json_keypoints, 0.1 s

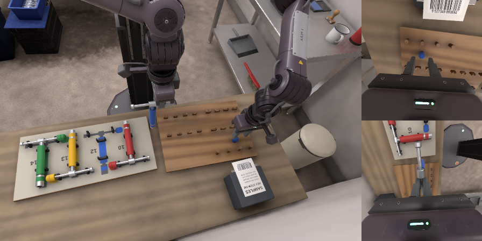R 428 24 1018, -1 1 -100, -100 0 1, 7. L 521 308 878, 0 1 -100, 0 -100 -1, 34. Base. Camera 754 -50 1522, -44 21 -87, 23 97 11
{"right": {"points": [428.6, 23.3, 1138.4, 441.1, 24.2, 1018.4, 414.6, 24.2, 1018.5]}, "left": {"points": [521.0, 307.1, 997.9, 521.4, 280.8, 877.7, 521.4, 334.6, 878.0]}, "base": [0.0, 0.0, 0.000]}

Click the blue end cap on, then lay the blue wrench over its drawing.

{"right": {"points": [428.6, 23.5, 1139.3, 437.9, 24.2, 1019.2, 417.9, 24.2, 1019.3]}, "left": {"points": [520.5, 305.9, 977.2, 520.8, 279.7, 857.0, 520.9, 333.4, 857.3]}}
